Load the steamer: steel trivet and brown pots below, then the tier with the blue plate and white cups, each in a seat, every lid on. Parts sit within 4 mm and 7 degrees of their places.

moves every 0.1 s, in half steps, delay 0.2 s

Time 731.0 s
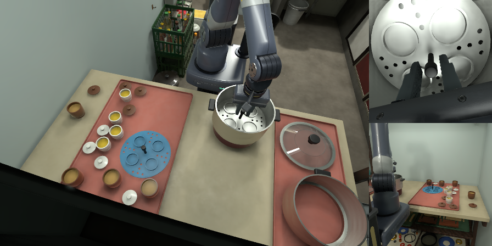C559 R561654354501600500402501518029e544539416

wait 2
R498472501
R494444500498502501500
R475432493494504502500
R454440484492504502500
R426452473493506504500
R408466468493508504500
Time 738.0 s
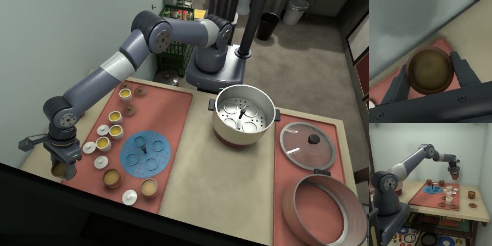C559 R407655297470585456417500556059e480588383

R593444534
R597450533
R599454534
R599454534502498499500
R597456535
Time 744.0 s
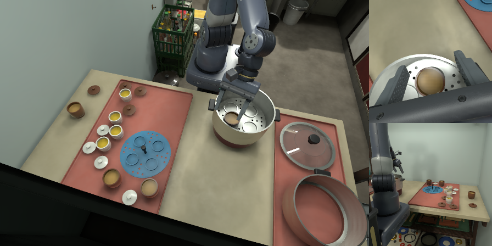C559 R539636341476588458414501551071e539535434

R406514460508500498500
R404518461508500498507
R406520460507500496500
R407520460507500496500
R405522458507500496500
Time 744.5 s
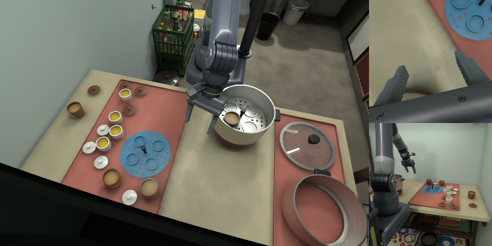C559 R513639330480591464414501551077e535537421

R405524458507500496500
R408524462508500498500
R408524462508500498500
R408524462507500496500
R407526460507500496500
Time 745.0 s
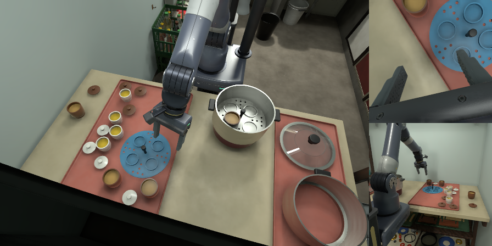C559 R488646318484594471414500551078e524544404

R410526461507500496500
R408528462507500496500
R408530462507500496500
R411532463506500498500
R412534462506500498500
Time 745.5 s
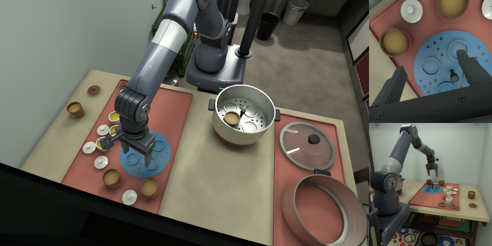C559 R463654307488597479414501550078e508559388

R417534463507502496500
R436534472505502496500
R455528482502500499500
R476514490
hold
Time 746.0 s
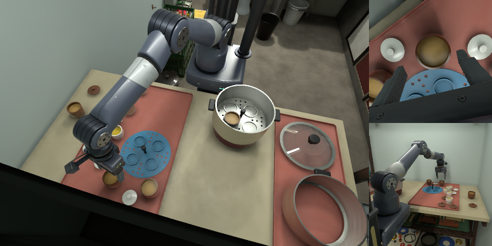C559 R442664298492599485414500551078e493582376

R500496500500500500500
hold
hold
hold
hold
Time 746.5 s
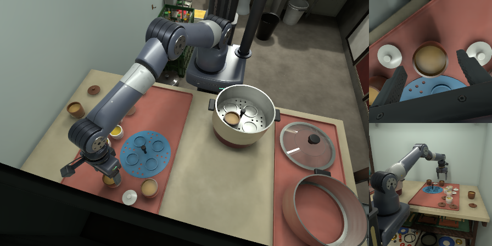C559 R440665297492599485414500550078e491587374

R503498503
hold
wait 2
R502518499
R501538498
R502550499
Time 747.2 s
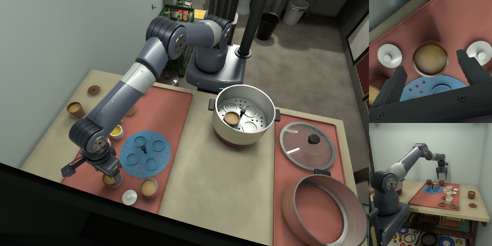C559 R441665297492599485414500550078e491587374

R500548500498500501460
R501534502500500500460
R501516502500500500460
R501502502500500500460
R501500502500500500490
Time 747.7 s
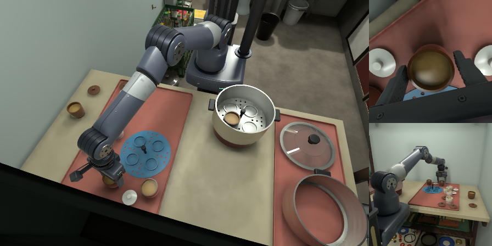C559 R441676296492599485414500551064e490592372

R501500502500500500490
R501500502500500500490
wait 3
R501472502
R502442501
R502412501
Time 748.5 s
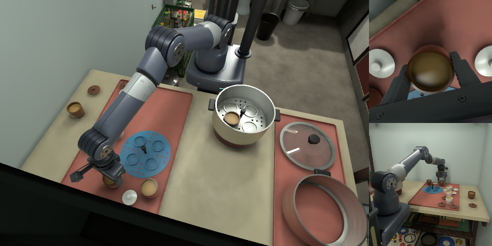C559 R441676296492599485414500550059e490592372

R505400505500498500500
R518406513500494500500
R538424525500488500500
R558436537500484500500
R574444548500482500500
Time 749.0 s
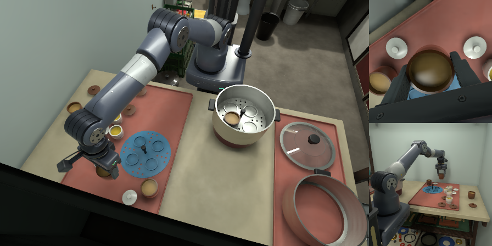C559 R444654298492599485412500548059e493582376

R586450555500482500500
R588458554500482500500
R589464556501482498500
R591466557501482498500
R589470556500482500500
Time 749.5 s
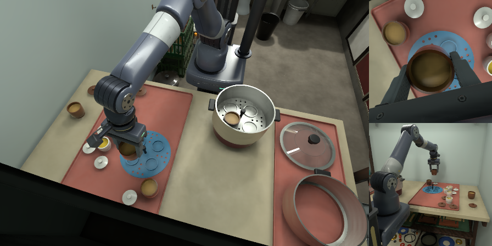C559 R465641311494598483405500532059e506559389

R591470557500482500500
R589474558502482499500
R591476557502482499500
R591478557499482498500
R591480557499482498500
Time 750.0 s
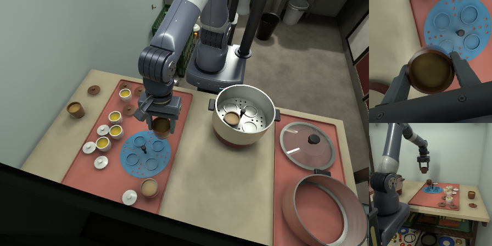C559 R489634326497599483401500516059e521544406

R593484557502480499500
R593486557502480499500
R594488559500482500500
R592490559499482498500
R591496555501482498500
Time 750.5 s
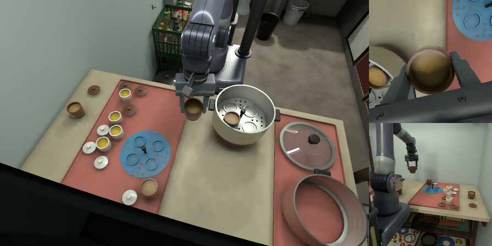C559 R515629342500599483400500498059e532537425

R593500557502482499500
R593506557500482500500
R591512555499482498500
R583526549499482498500
R572542542502482499500
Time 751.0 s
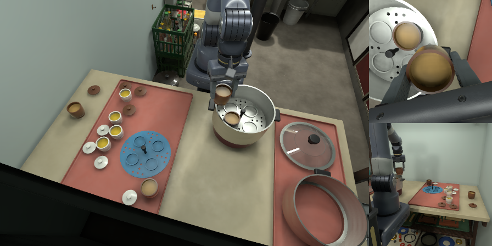C559 R540630358503598483402499481059e537535442

R547560528502488499500
R522570512499492498500
R507568502
R502558499
R500534500
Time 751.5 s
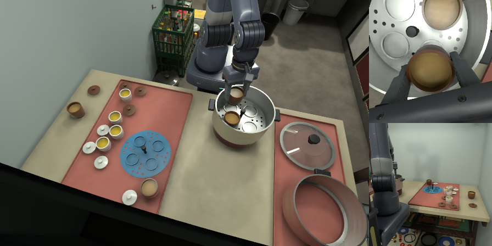C559 R553645366505599484405500470059e537535443

hold
hold
hold
R498498501
hold
hold
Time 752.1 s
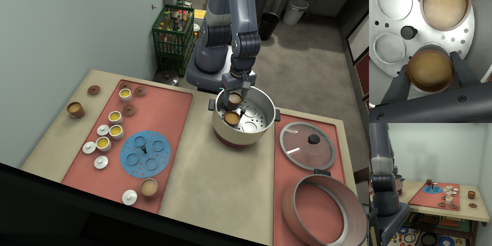C559 R553651366505598483405500470059e538535436

R496500499
hold
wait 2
R500502500
R502508499502500501500
R502514499
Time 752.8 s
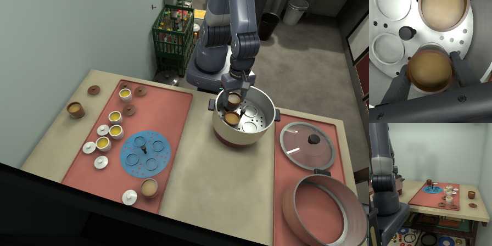C559 R553651365505598483405500470059e538535436

R500518500
R499514502
R499508502500500500512
R498504501
hold
